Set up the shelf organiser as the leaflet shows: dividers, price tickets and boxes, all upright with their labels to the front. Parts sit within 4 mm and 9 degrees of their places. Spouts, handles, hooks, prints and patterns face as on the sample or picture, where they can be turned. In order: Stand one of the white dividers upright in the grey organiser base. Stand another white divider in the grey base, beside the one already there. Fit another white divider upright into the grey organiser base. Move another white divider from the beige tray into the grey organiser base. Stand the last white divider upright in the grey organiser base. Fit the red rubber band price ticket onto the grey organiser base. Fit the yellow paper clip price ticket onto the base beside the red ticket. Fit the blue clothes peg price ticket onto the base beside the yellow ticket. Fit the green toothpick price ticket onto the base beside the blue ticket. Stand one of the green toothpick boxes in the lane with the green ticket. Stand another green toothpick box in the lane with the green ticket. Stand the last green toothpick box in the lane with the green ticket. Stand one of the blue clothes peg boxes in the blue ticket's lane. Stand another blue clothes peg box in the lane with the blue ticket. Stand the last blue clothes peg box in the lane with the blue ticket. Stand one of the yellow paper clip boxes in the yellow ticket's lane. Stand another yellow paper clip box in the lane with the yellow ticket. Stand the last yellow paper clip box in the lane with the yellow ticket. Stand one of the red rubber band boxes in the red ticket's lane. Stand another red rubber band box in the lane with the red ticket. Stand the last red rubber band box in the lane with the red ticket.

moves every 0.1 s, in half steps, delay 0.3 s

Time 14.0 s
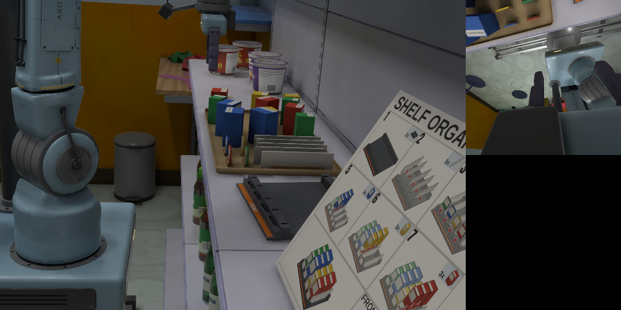C519 R490550538500600501510500400072e430483485

hold
B500504500
B500513500
B500527500
B500540500
B500549500
B500557500
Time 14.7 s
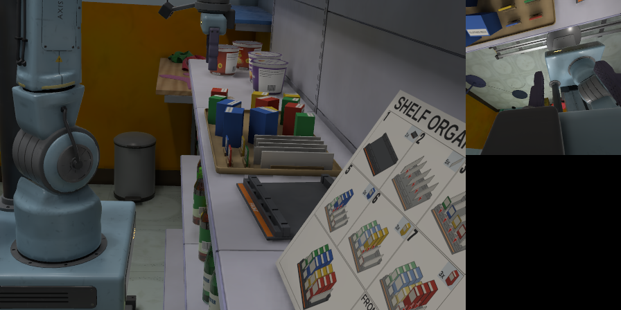C519 R490550541500600501510501400072e430483488

B500560500
B500560500
B500557500
B500552500
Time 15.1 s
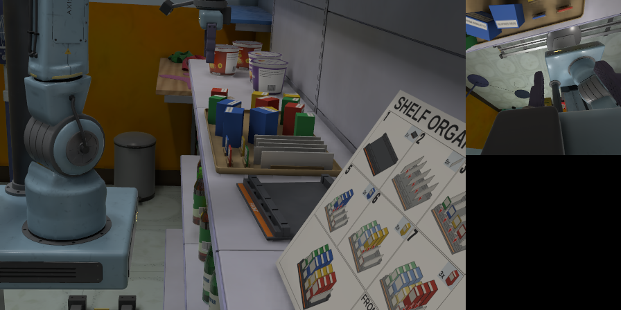C519 R488550564500600501510501400072e428483508

B500543500
B500531500
B500518500
hold
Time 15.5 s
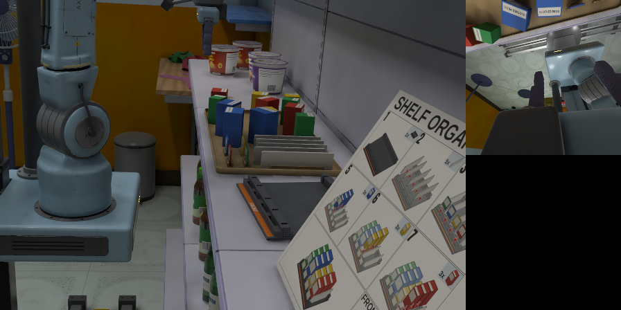C519 R485550588500600500510500400072e425483533

hold
R506498491 B500500500
R515502485500500500460
R536534462500500500460
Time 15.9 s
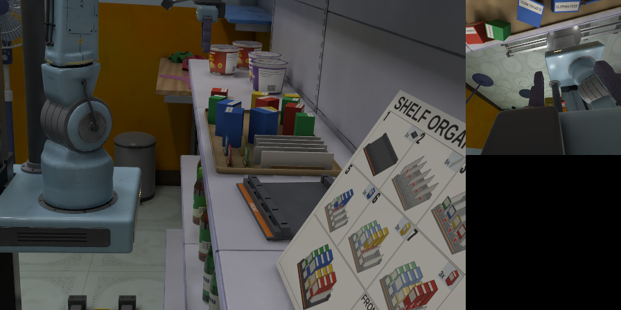C519 R485550595500600500510500400072e424483542

R555568435500500500460
R570590418500500500460
R578596411500500500472
R581598405
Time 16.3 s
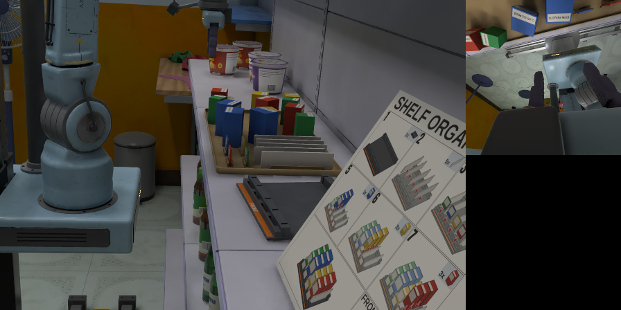C519 R490554588500600501510501400051e425483542

R581598403
R581588405
R583576406
R581548407
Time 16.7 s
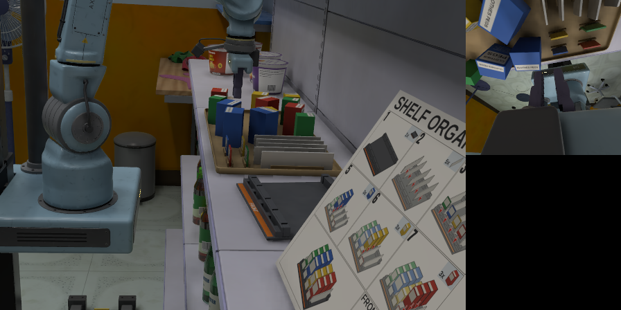C519 R507575569500600501510501400016e437484548

R573522416
R555506437
R534502462
R515500483
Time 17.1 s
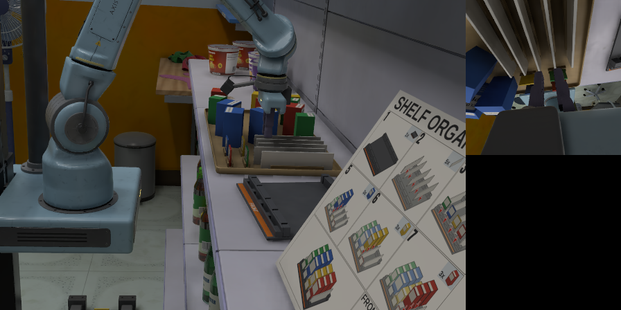C519 R524589549500600500510500400016e456489552

hold
hold
hold
hold
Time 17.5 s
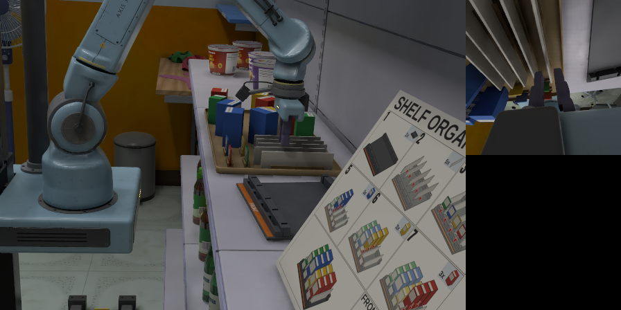C519 R531589542500600500510500400016e464492550

R502500500500512502500
R504500501500526502500
R508500500500548500500
R513500498500570500500
R514500499498582500500
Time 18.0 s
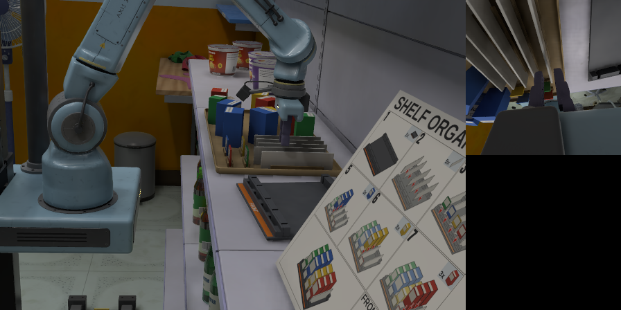C519 R531589542500600500504500400016e464492550

R514500499498586500500
R514500499500590500500
R514500499500590500500e514514533
R514500499500588500500
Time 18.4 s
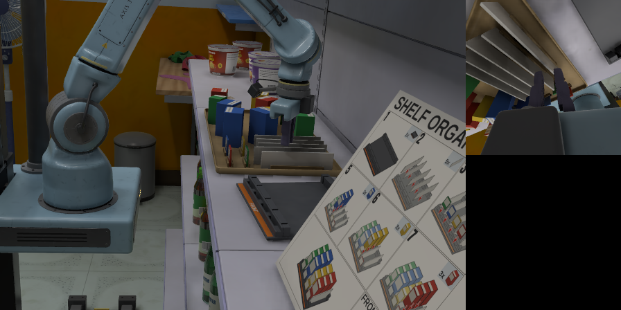C519 R533589541500600500453500412016e466493554

R514500501500588500500
R517500497500588500500
R516502499500590500500
R514500499500590500500
